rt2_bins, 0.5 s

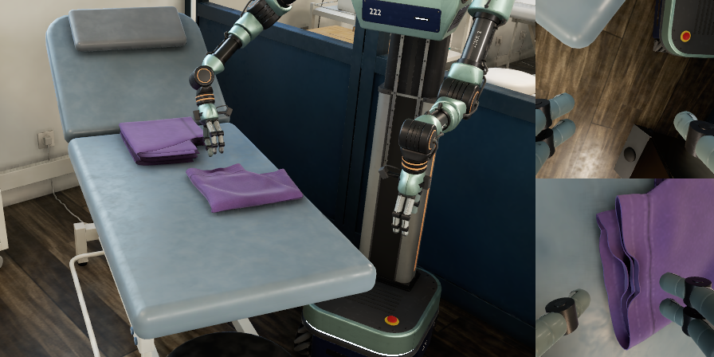R 318 -492 69, 29 41 -86, 51 70 51, 55, tips 0 -37 146, 12 36 147, -12 36 147. L 504 207 126, -14 0 -99, -99 0 14, 80, tips 0 49 145, 12 -48 147, -12 -48 147. Base. Camera 1962 578 913, -80 -42 -43, -49 87 5

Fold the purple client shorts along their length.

0 127 126 137 116 137 128 143 128 128 128 128 128 128 128 128 128 128 128 128 128 128 128 93 128 128 128 128 128 128 128 128 128 128 128 128
